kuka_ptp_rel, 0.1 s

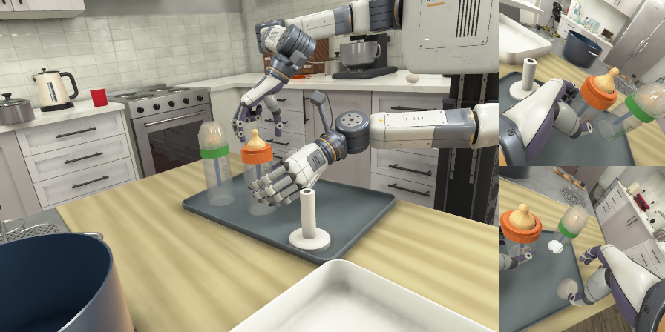R joints 83 47 -92 107 -134 88 -83, 586 -238 137, 0 0 -100, 83 -56 0, 74, tips 15 2 124, 24 91 126, 7 91 125, -10 41 66, -21 39 59. L joints 46 4 -69 70 -19 -45 144, 689 -126 75, 50 -74 -44, -83 -56 -1, 55, tips 16 -13 124, 21 -81 125, 4 -83 126, -13 -81 122, -27 -79 109. Torso joints 697. Camera 1091 370 337, -57 -75 -33, -77 63 -10

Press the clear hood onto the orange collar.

R: PTP_REL {A1 -1.34, A2 1.50, A3 -0.84, A4 0.34, A5 -1.51, A6 -3.41, A7 -1.61}
R: GRIP(73.2)
L: GRIP(40.3)
